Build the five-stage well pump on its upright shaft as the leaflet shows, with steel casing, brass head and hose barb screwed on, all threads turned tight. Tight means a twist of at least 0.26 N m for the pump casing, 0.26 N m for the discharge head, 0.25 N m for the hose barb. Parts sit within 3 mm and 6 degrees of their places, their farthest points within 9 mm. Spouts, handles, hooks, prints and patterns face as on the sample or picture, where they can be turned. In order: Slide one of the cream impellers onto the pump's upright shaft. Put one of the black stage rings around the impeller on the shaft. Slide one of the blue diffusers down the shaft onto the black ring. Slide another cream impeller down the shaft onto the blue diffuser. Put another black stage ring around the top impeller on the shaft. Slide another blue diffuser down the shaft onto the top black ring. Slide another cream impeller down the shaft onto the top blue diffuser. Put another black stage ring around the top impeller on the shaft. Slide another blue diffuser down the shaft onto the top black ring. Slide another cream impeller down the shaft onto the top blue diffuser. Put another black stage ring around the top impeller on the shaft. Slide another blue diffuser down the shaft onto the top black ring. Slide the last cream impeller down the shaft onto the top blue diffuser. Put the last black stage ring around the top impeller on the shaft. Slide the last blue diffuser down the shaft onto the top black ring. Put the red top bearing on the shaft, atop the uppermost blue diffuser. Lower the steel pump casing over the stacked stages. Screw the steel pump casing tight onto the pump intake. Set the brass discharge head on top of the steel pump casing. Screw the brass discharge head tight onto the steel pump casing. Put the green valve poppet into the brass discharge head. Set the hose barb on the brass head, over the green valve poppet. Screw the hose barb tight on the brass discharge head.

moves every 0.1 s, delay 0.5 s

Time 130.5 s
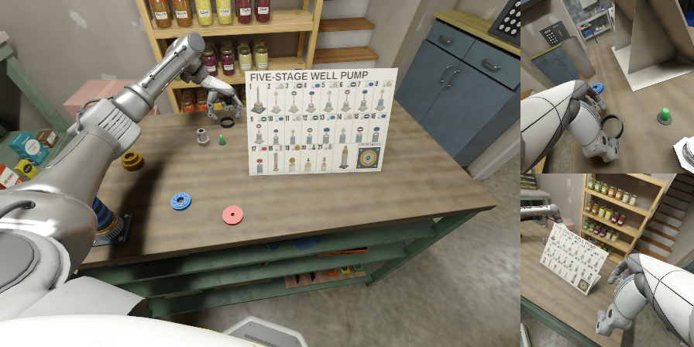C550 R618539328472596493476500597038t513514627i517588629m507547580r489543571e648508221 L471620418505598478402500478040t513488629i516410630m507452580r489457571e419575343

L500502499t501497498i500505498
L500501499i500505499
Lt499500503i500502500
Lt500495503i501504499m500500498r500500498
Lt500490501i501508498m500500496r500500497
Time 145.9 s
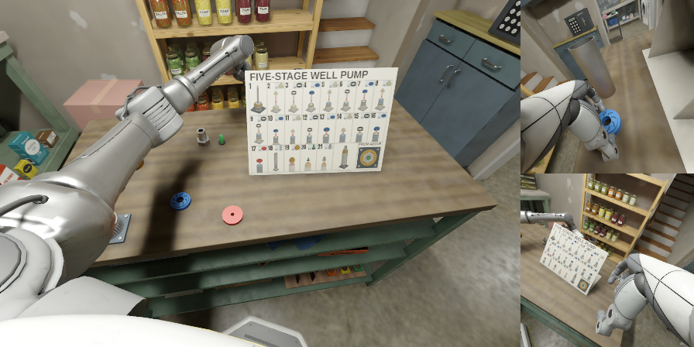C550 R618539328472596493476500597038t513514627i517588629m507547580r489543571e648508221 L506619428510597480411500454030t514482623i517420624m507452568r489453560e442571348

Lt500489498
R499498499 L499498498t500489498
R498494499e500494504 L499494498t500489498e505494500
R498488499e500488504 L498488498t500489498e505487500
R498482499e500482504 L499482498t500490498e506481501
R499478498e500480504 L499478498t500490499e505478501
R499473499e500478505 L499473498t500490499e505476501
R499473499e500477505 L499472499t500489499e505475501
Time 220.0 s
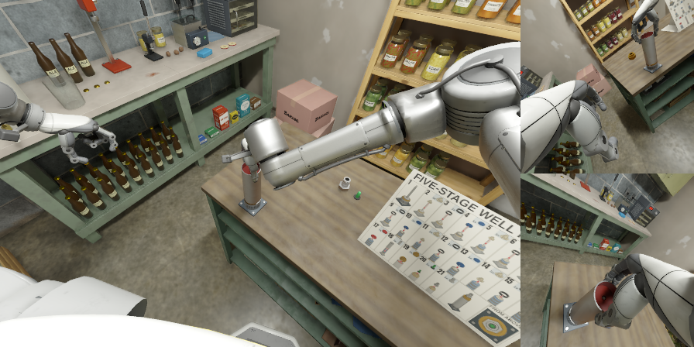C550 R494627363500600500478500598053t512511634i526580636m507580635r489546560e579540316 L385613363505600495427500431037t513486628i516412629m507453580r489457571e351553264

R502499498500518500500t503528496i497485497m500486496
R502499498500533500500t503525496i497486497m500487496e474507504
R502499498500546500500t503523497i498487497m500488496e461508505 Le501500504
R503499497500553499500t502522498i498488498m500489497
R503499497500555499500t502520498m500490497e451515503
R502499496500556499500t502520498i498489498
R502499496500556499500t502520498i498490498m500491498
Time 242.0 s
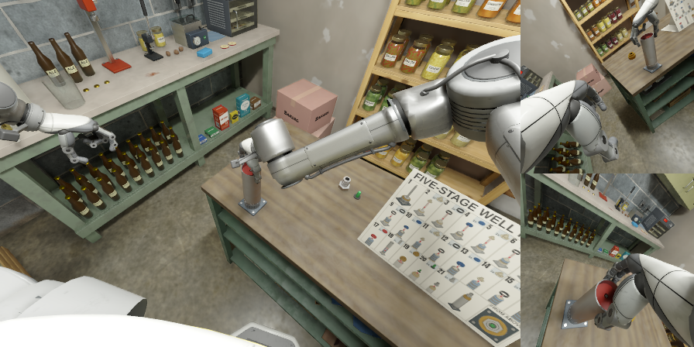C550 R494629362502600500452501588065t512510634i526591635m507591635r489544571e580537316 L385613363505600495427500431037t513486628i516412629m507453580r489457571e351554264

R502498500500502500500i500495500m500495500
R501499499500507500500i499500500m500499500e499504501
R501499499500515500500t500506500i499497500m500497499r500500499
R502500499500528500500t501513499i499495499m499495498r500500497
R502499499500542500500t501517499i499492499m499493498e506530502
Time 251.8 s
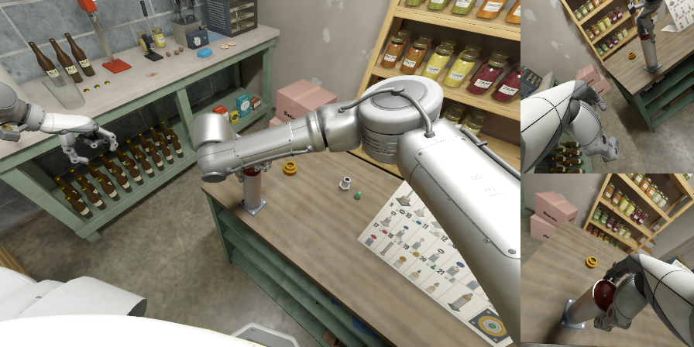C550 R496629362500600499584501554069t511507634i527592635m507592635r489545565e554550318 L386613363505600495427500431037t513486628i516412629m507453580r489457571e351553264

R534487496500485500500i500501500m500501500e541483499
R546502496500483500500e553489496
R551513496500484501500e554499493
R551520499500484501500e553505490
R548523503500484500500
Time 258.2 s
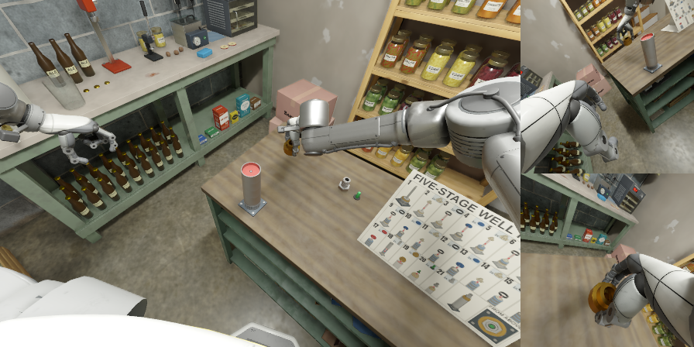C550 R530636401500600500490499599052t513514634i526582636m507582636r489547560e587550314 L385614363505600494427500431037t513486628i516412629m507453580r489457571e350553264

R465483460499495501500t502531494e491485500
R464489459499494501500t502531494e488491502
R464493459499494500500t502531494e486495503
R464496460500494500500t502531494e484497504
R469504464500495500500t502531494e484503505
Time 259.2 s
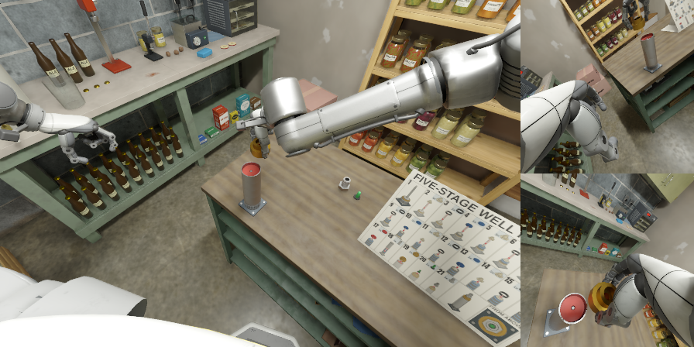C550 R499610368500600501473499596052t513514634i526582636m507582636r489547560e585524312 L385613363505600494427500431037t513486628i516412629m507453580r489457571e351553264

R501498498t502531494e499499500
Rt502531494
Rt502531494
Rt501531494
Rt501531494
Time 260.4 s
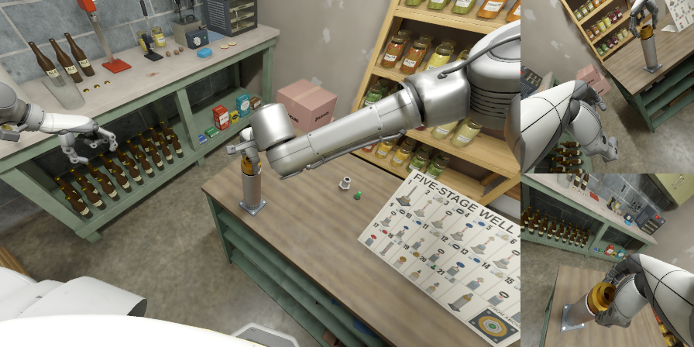C550 R494619362499600500469500595052t513514634i526582636m507582636r489547560e582531314 L385613363505600494427500431037t513486628i516412629m507453580r489457571e351553264

R501499498501500500500t501531494
R501500498t501531494
R501501498t501531494
R501502498t501531494
R501502498t501531494
Rt501531494
R501498498t501531494
Rt501531494
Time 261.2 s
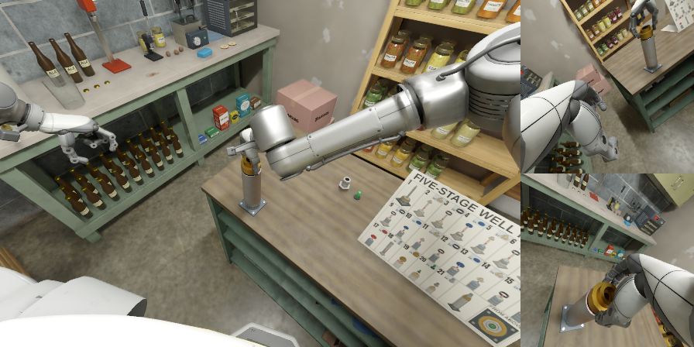C550 R494620362499600501469499595052t513514634i526582636m507582636r489547560e582532315 L385613363505600494427500431037t513486628i516412629m507453580r489457571e351553264

Rt501531494
R501498498500502500500t501529495i499485497m499486496
R501499499500515500500t500526495i499487497m499487496
R501499499500530500500t500523496i499488497m500488496e477504505
R501498499500543500500t500522497i498489498m500489497
R502498499501551499500t500521497i498490498m500490497e456507506
R502498498501554499500t500521497
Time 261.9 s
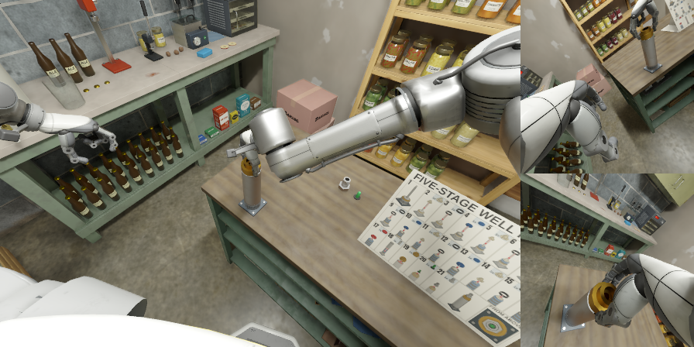C550 R494621362499600500469499595052t513514634i526582636m507582636r489547560e582534315 L385613363505600494427500431037t513486628i516412629m507453580r489457571e351553264

R502498498500555499500t500520498i499491499m500491498e448515503
R502498498500556499500t500520498
R502498497500554499500t500520498e453518498
R501498497500547499500t500520498i499492499m499492498 Le500500502
R501499497500538499500t500520498e465508496
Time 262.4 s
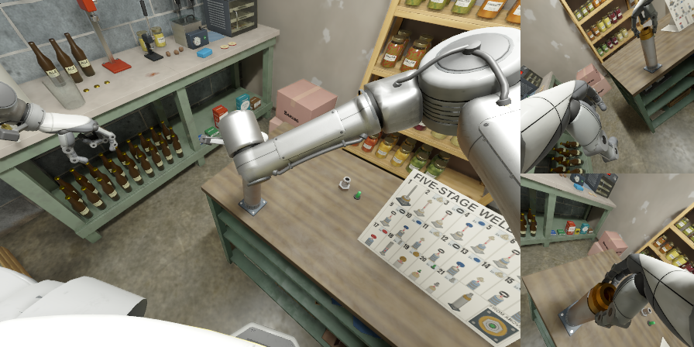C550 R495621363499600501537500593053t512513634i526581635m507581635r489547560e569536317 L385613363505600495427500431037t513486628i516412629m507453580r489457571e351553264

R501498497500522499500t500519498
R501498498501508499500t500519498m500492498
Rt500519497
R501499498500500500500t500519497
Rt500519497
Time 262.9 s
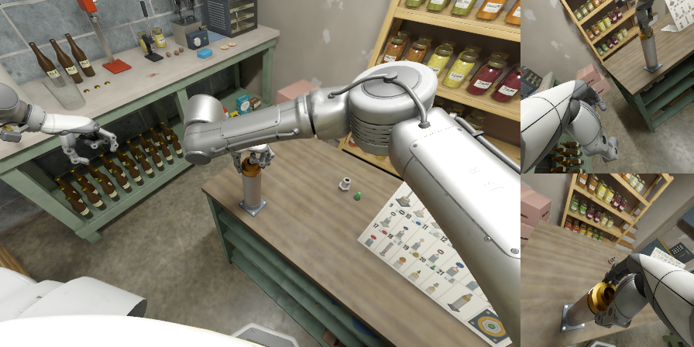C550 R495621362500600500597500525053t512512634i526581636m507581635r489547560e548544317 L386613363505600494427500431037t513486628i516412629m507453580r489457571e351552264

R501500498t500514499i499493499m500494499
R501500498500501500500t500505500i500498500m500498500
R501499498500502500500t500499500i500501500m500501500
R501500499500502500500
R501500499500500500500t500499500i500501500m500501500
R501499498500490500500i500501500m500501500
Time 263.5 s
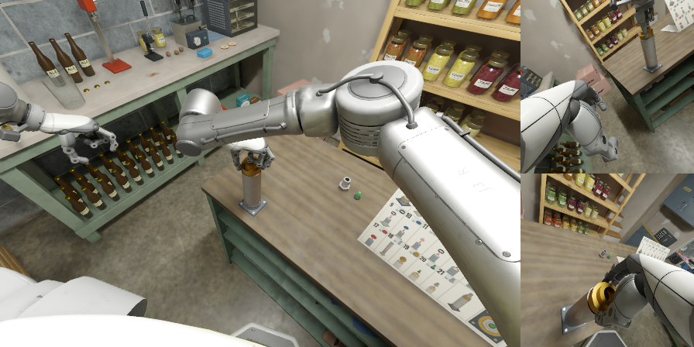C550 R495622362501600500599499512053t512513634i526581636m507582636r489547560e543545316 L386613363505600495427500431037t513486628i516412629m507453580r489457571e351552264

R501499499501477500500t500497500i500503500m500503500
R501499500501462500500t499495500i499508500m500508500r500499503e522486503
R501499500500451501500t500497500i499508500r500497506
R500499499500446501500t500501500r500497507e537482502
R500498499500445501500i500501500r500498507
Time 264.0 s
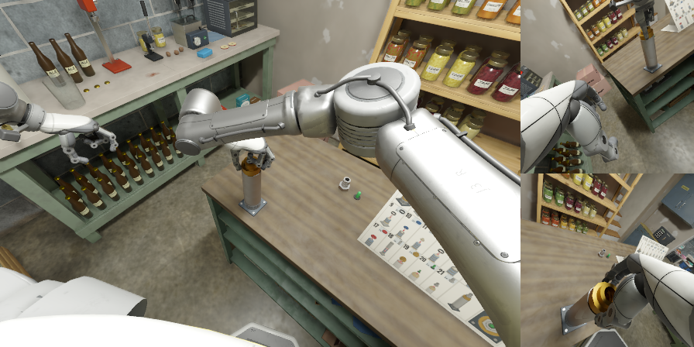C550 R495622362501600500599499510057t512511634i527583636m507583636r489547560e542545316 L386613363505600495427500431037t513486628i516412629m507453580r489457571e351552264

R500498498500445500500t501503500i500500499r500499505e544487498
R500499498500445501500
R499499499500445501500r500500502e545494494
R500499499499445501500
R500499498499445501500e532490492
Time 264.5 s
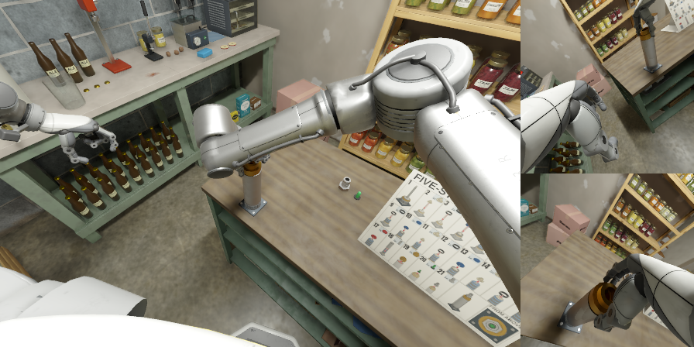C550 R495622363500600501568499574068t511507634i526592636m507591636r489544566e557538318 L386613363505600494427500431037t513486628i516412629m507453580r489457571e351552264

R500499498500446502500t500502500i500497500m500498499
R500498498500456502500t501505500i500494500m500495499e498475496
R501497499500468502500m500495500
R500497500500484501500t501505500i500495500m500495500
Rt500499500i500495500m500495500
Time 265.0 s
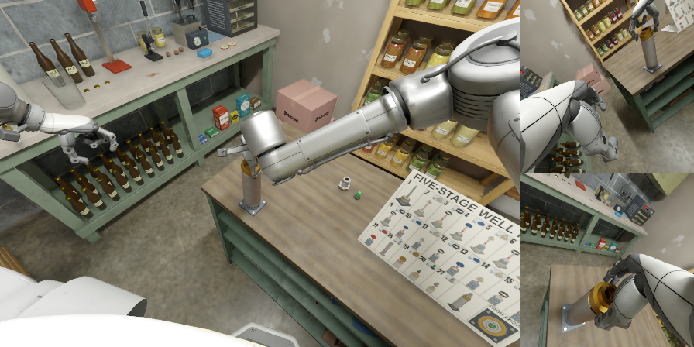C550 R494622362501600500472500596066t512510634i526592635m507591636r489543571e579532315 L385613363505600495427500431037t513486628i516412629m507453580r489457571e351552264

R501498500499502501500i500495500m500495500
R502499500500505501500i500496500m500500501
R502499500500512500500t500506500i499500500m500499500
R502499499500521500500t501513499i499498500m500496499r500500497
R502500499500536500500t501518498i499494499m500493497
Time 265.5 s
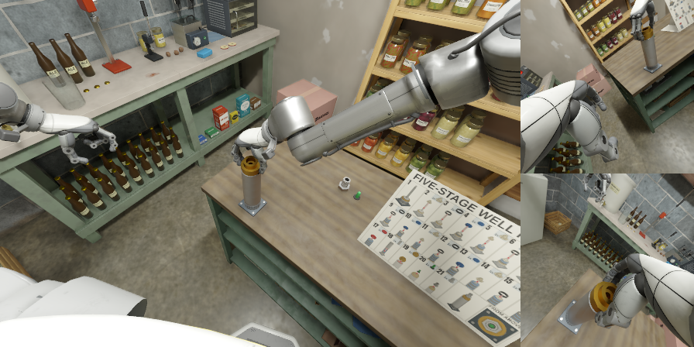C550 R494622362500600500417500556057t512513634i526586635m507586635r489543571e580522313 L385613363505600495427500431037t513486628i516412629m507453580r489457571e351552264

R502499500500548500500t501517498i499492499m500492498r500500497e491524506
R502499500501554500500t501517498i499490499m499490498r500500497
R501499500501555499500t501517498r500500497e460510509
R502499500500555499500t501517498r500500497 Le500503501
R503499499500555499500t501518498r500501497e449508506
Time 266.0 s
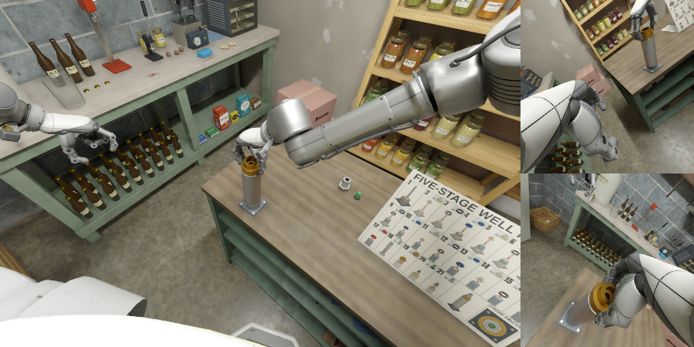C550 R494622362499600500428500570055t512513634i526583635m507584636r489543571e584527314 L385613363505600495427500431037t513486628i516412629m507453580r489457571e351552264

R503499498500555498500t501518498i499492499m500492498r500501497
R503499498500555498500t501518498r500501497e449513501
R503499497500555499500t501518498r500501497
R502499497500553499500t501514499i499494499m500494499r500501499
R502499497500541499500t500505500i499498500m500498500r500500501
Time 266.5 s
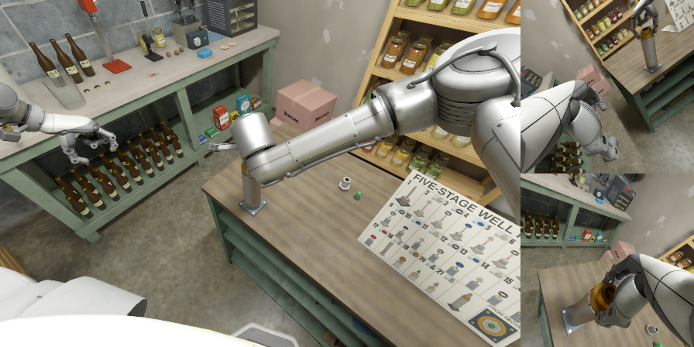C550 R494622363498600500516500599053t512513634i526582635m506583635r489543566e572536317 L385613363505600495427500431037t513486628i516412629m507453580r489457571e351553264

R502499497500528499500t500499500i500501500m500501500r500499502
R502499497500516499500
R501499497500505500500i500501500m500501500
R501499498500490500500t500500499i500501500m500501500e501494500
R501499499500476500500t500498500i500503500m500503500
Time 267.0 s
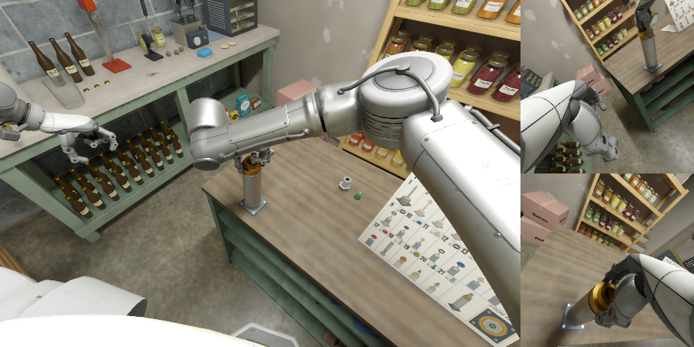C550 R495622362500600501593500538053t512513634i527582636m507583635r489545561e550544317 L386613363505600495427500431037t513486628i516412629m507453580r489457571e351553264

R501499500500462500500t499495500i500508500m500507500r500500502
R501498500500451500500t499497501i499507500r500499505
R501498499500446500500t500500501r500499506e537483502
R500499499500445501500t500503500r500500505
R499499499500445501500t501504500r500500503e543488498
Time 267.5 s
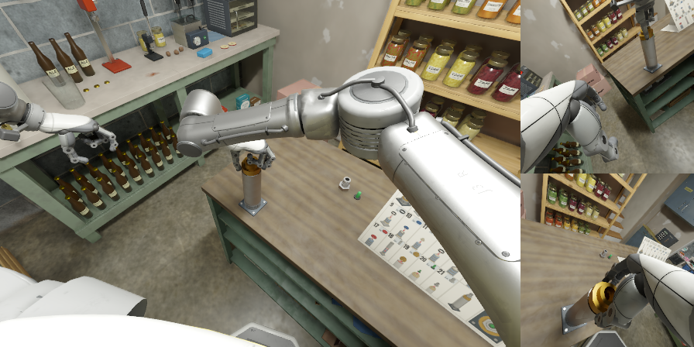C550 R495622362500600501599499517058t512510634i527584636m507585636r489544563e545546317 L386613363505600494427500431037t513486628i516412629m507453580r489457571e351553264

R499499498500444501500r500500502
R500499498500444501500e546492493
R501499498500445502500
R500498498499445502500e529490493
R500498498499446501500i500499500m500498500
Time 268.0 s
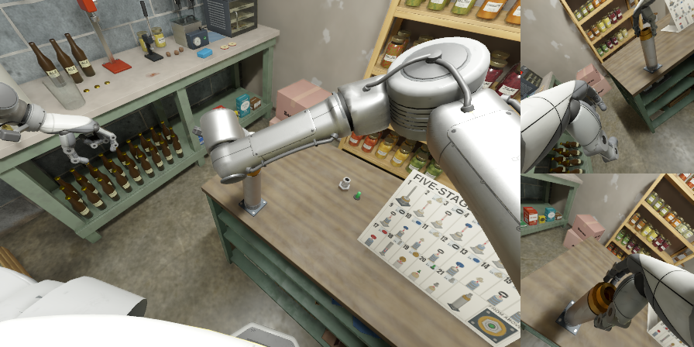C550 R495622363501600501551499586067t512508634i526591636m507591636r489543569e562538318 L386613363505600495427500431037t513486628i516412629m507453580r489457571e351553264

R500498499500456502500t501503500i500495500m500495500e498474496
R500498499500469502500m500495500
R500497500500484501500t501504500i500495500m500495500
R500497499500496501500t501504500i500495500m500494500
R501498499500502501500t500499500i500495500m500494500
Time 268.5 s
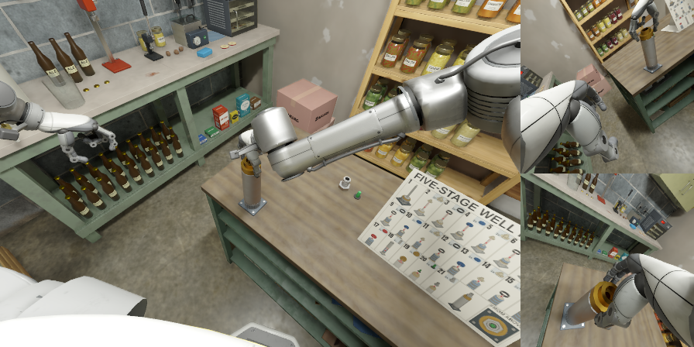C550 R494622362501600500453500588065t512510634i526591636m507591636r489543571e583532315 L385613363505600495427500431037t513486628i516412629m507453580r489457571e351553264

R502499499500504501500i500494500m500498500
R501499499500511500500t500503500i500499500m500498499
R502500499500521500500t501511499i499497499m500495498r500500498
R502500499500536500500t501517498i499494499m499493498r500500497e507527503
R502499499500549500500t501518498i499493499m499492498r500500497
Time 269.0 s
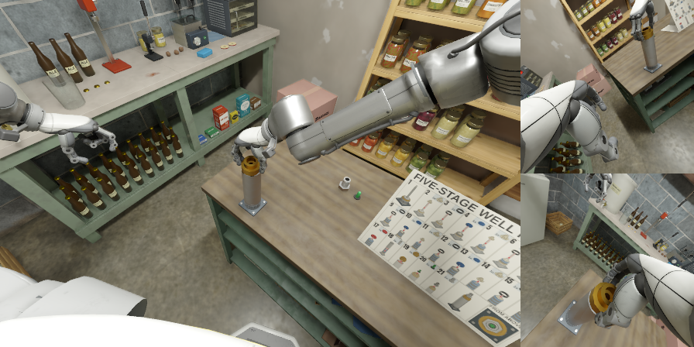C550 R494622362500600500417500556057t512512634i526585636m507585636r489543571e581522313 L385613363505600495427500431037t513486628i516412629m507453580r489457571e351553264

R502499499501554499500t501517498i499490499m499490498r500500497e475517508
R501499499501555499500t501517498m500490498r500500497
R502499499501555499500t501516498r500500497e454507508
R502499498500555499500t501517498m500491498r500500497
R502499498500555499500t501518498i499492499m500492498r500501497e447511504
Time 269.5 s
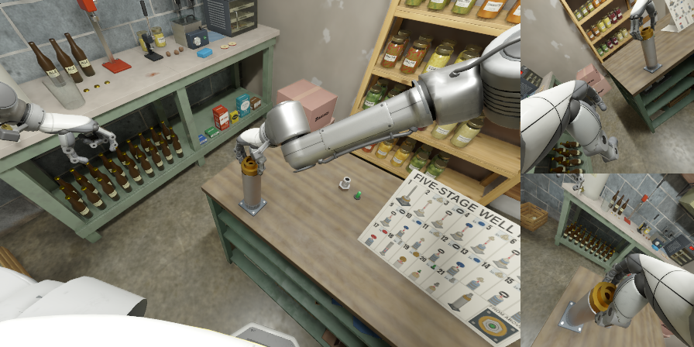C550 R494622362499600499440500580054t512513634i526583635m507583635r489543569e585532314 L385613363505600495427500431037t513486628i516412629m507453580r489457571e351553264

R502499498500555499500t501518498r500501497
R502498497500555499500t501518498
R502499497499553499500t501514499i499494499m500494499e453516497
R501499497499542499500t500505500i500498500m500498500r500500501e459503495
R501498497500529499500t500499500i500501500m500501500e469498496
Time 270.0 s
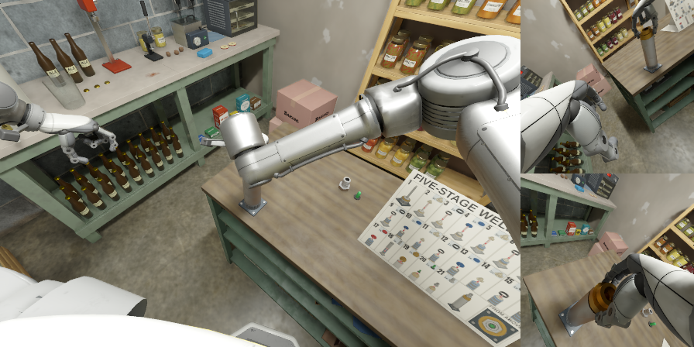C550 R495622363498600501536500593053t512513634i526582636m507582635r489543565e568539318 L385613363505600494427500431037t513486628i516412629m507453580r489457571e351553264

R501499497500515499500
Ri500501500m500501500
Rt500499500i500501500m500501500
Rt500497500i500503500m500503500
Rt499495500i499507500m500508500r500499503
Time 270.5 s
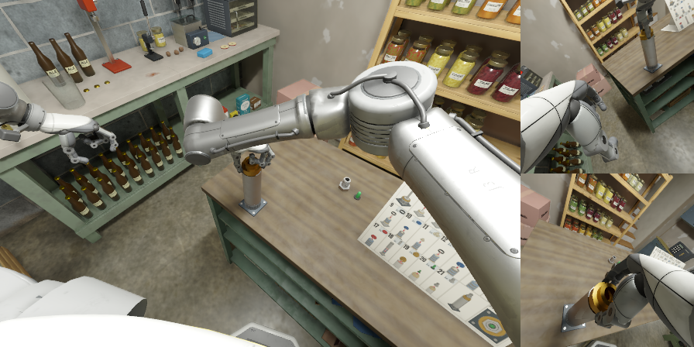C550 R495623362500600501597500525054t512512634i526582636m507582636r489544562e547545317 L386614363505600494427500431037t513486628i516412629m507453580r489457571e351553264

Rt500497500i499508500r500499505
R501499499500501500500t500501500r500499506
R501498499500499500500r500500505
R501498498500488501500t501503500
R501499499500474501500r500500502
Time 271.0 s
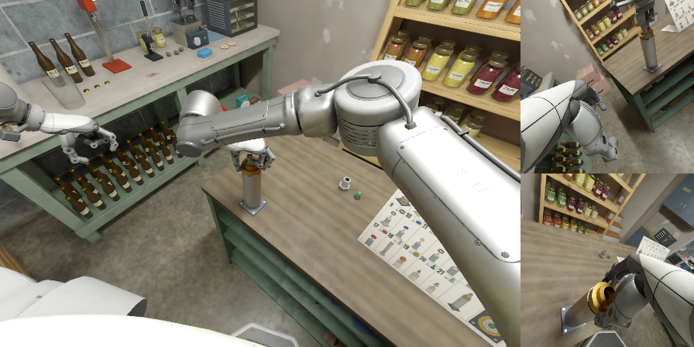C550 R495622362501600500599499512059t512510634i527584636m507585636r489544563e542545316 L386613363505600495427500431037t513486628i516412629m507453580r489457571e351553264

R501499499500460500500e523486503
R501499499501450500500t500501500
R500499499501446501500e540481501
R500499499500445501500
R500499499500445500500
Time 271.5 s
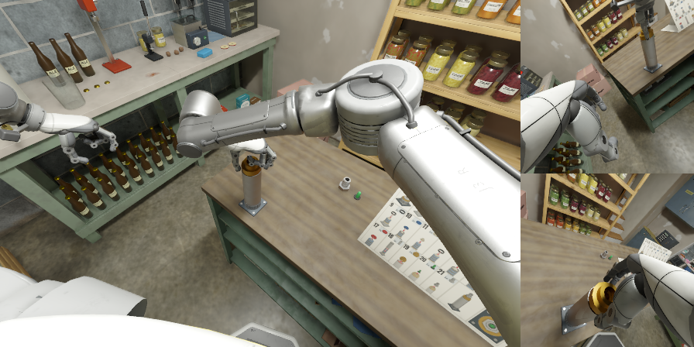C550 R495622362501600500598499519067t512509634i526592636m507592636r489543570e544544317 L386613363505600494427500431037t513486628i516412629m507453580r489457571e351553264

R500499499500445501500e544493496
R500499498499445501500
R500499498499445501500e537494493
R500499498500445502500
R500498499500448502500t500502500i500499500m500497500e512481494
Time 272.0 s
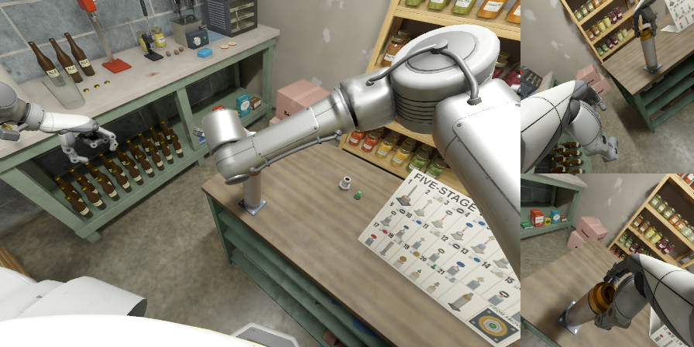C550 R495622363500600501547499588066t512510634i526592636m507592636r489543571e562535318 L386613363505600495427500431037t513486628i516412629m507453580r489457571e351553264

R501498499500459502500t501505500i500496500m500495500
R501497500500473501500m500495500
R500498500500487501500t501504500i500496500m500495500
R500498500500498501500t500499500i500496500m500495500
Ri500495500m500494500
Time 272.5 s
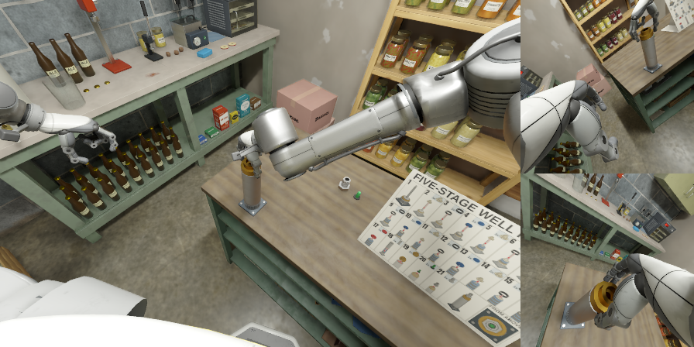C550 R494622362501600500449500586066t512510634i526592636m507592636r489543571e582531314 L385613363505600495427500431037t513486628i516412629m507453580r489457571e351553264

R502499500500506500500i500495500m500499500
R502499499500514500500i500494500
R502499499500524500500t500502500i500499500m499498499e509520502
R502499499500538500500t501508499i499497499m499494498r500500499
R502499499500550500500t501514499i499493499m499491498r500500497e489521506
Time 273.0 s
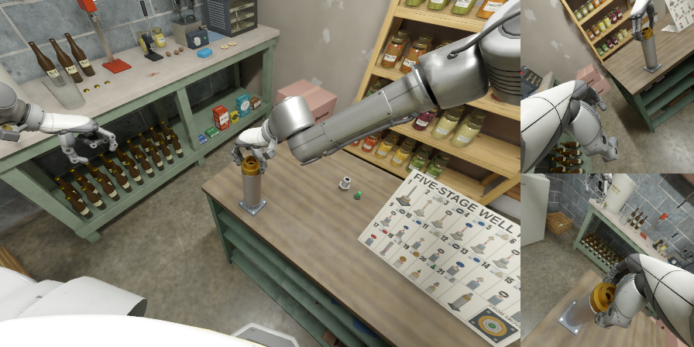C550 R494622362499600500417499556058t512512634i526587636m507585636r489543571e581522313 L385613363505600495427500431037t513486628i516412629m507453580r489457571e351553264

R502499499500555500500t501517498i499491498m500490498
R502499499501555499500t501515499r500500497e458510509
R502499499501555499500t500515499r500500497
R502499498500555499500t500516498r500500497e450508505
R502499497500555499500t501517498m499492498r500500497
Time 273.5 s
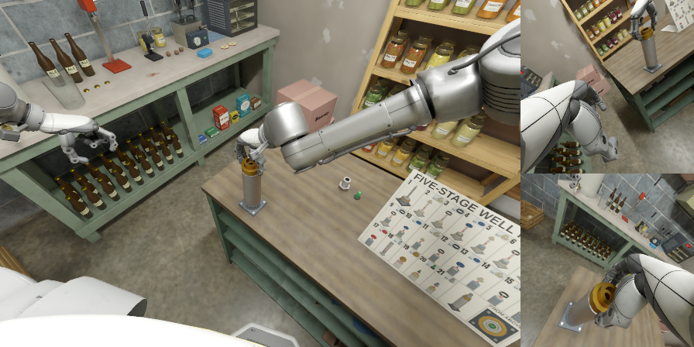C550 R494622362499600500442500582056t512512634i526583636m507584635r489543571e584531314 L385613363505600495427500431037t513486628i516412629m507453580r489457571e351553264

R502499497500555498500t500517498r500501497
R502499497500556498500t500516498r500501497e452517498
R502499496500552499500t500511500i499495500m500495499r500500499
R501499496500539499500t500503500i500499500m500499500r500499501
R501499496500525499500t500499500i500501500m500501500r500499502
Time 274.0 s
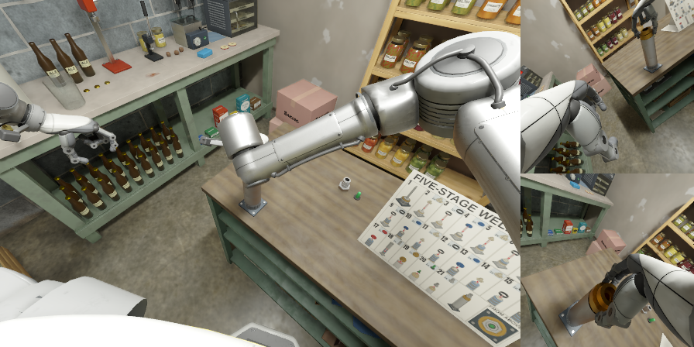C550 R495622363498600500540500592054t512513634i526582635m507583635r489543566e566537318 L385613363505600495427500431037t513486628i516412629m507453580r489457571e351553264

R501499497500513499500
R501499497500502500500i500501500m500501500
R500499498500487500500t500499500i500501500
R501499499500474500500t499497500i500504500m500504500
R501499500501460500500t499496500i499508500m500507500r500500503e524484503
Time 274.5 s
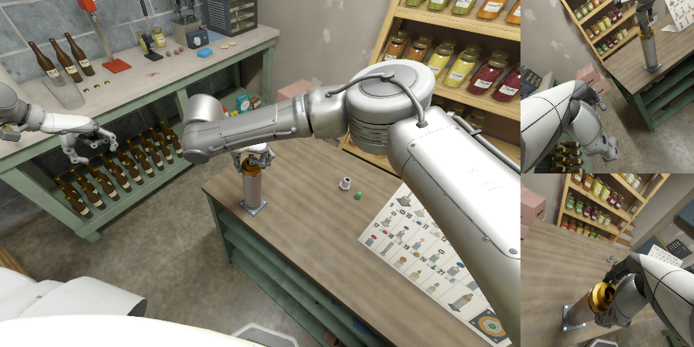C550 R495622362500600501597500523055t512512634i526582635m507583636r490544563e546545317 L386613363505600494427500431037t513486628i516412629m507453580r489457571e351553264

R501499500500450501500t500498500i499507500r500500505
R500498499500445500500t500501500i499503500r500500505e539481501
R500499499500444501500t500503500
R500499499500445501500r500500502e544489498
R500498499500445501500
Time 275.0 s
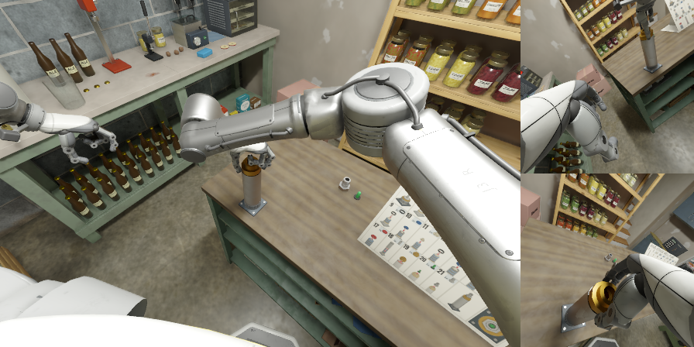C550 R495622362501600500595499530060t512510634i527585635m507586636r489543565e547545317 L386613363505600495427500431037t513486628i516412629m507453580r489457571e351553264

R499499498500445501500e542494494
R500500498500445501500
R500498498499444502500e529488492
R501499498499448502500t500502500i500498500m500497500
R500498499500459502500t501505500i500495500m500495500
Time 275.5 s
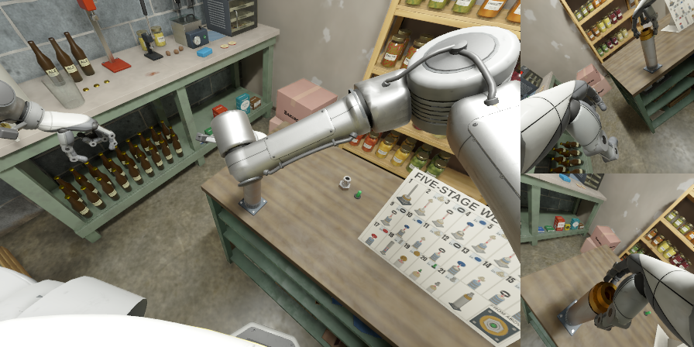C550 R495622363501600501528499596066t512510634i525591635m507592636r489543570e568536317 L386613363505600495427500431037t513486628i516412629m507453580r489457571e351552264

R500497500500472502500m500495500
R500497500500487501500t501504500i500495500m500494500
R501497500500498501500t500499500i500495500m500494500
R501498499500502501500i500495500m500494500
R501499499500505500500i500495500m500500499
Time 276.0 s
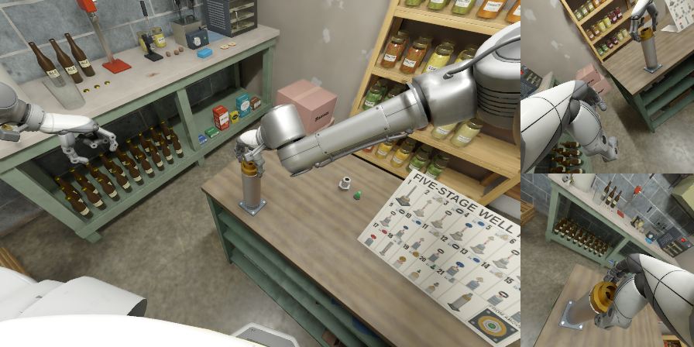C550 R494623362500600500434500575065t512510634i525591635m507591636r489543571e584530314 L385613363505600495427500431037t513486628i516412629m507453580r489457571e350553264

R502499499500513500500t500504500i500499500m500498499e505511501
R502499499500524500500t501510499i500498499m500495498r500501499
R502499499500539500500t501516498i499495499m499492498r500500497e502527504
R502499499500550500500t501517498i499492499m499491498r500500497
R501499499501554500500t501516498i499490499m500490498r500500497e473515508
